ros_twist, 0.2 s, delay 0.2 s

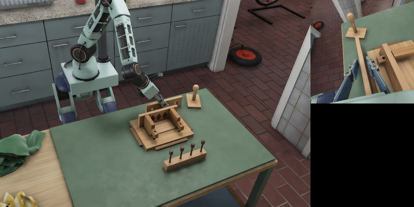R 441 270 71, 0 61 -79, 100 0 0, 30. Base. Camera 1457 -332 1017, -68 37 -63, 44 90 6

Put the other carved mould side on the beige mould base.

twist: {linear: {x: 0.000, y: 0.000, z: -0.003}, angular: {x: 0.00, y: 0.00, z: 0.00}}
gripper: {position: 0.007}
cmd_vel: {linear: {x: 0.000, y: 0.000}, angular: {z: 0.00}}
